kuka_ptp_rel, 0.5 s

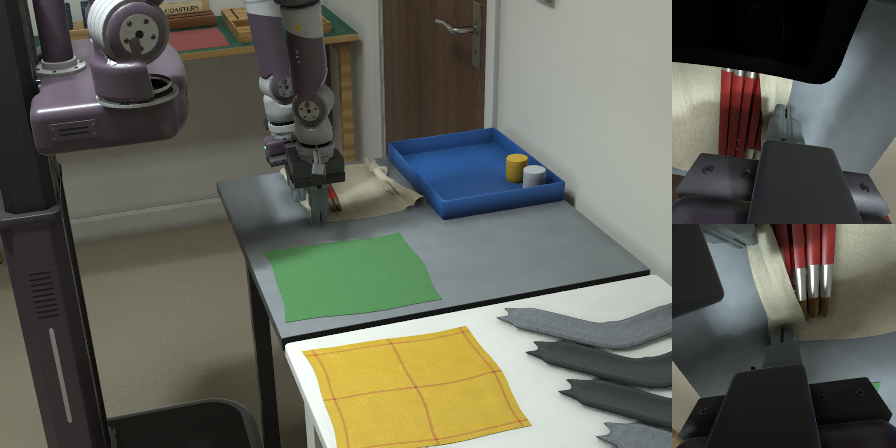R joints -14 38 55 82 41 5 -117, 363 -102 15, 0 6 -100, 100 0 0, 2. L joints -31 35 63 75 42 2 -100, 348 9 14, 8 -8 -99, -100 -1 -8, 1. Torso joints 800. Base. Camera 21 -1671 766, 21 88 -43, 97 -25 -5

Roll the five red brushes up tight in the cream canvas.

R: GRIP(6.0)
L: PTP_REL {A1 0.65, A2 1.98, A3 -3.99, A4 2.12, A5 -1.05, A6 0.10, A7 0.34}
L: GRIP(16.2)
